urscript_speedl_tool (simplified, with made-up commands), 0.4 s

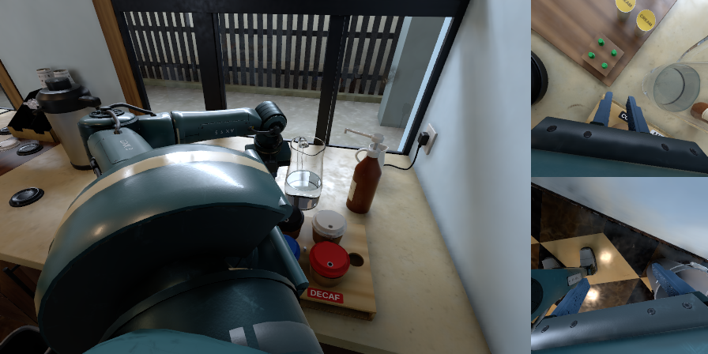R 181 930 -404, 1 100 -1, 36 -1 -93, 110. L 3 428 568, -3 97 24, 99 -1 16, 26. Base. Head 70 36. Camera 1418, 0 59 80, 100 0 0

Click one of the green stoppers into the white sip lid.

right: speedl(in_tool([0.000, 0.000, 0.000, 0.00, 0.00, 0.00]), a=5)
right: rq_move(0)
left: speedl(in_tool([0.091, -0.098, 0.122, 0.11, 0.22, -0.42]), a=5)
left: rq_move(196)
set_base([0.000, 0.000, 0.000])
set_head([0.00, 0.00])
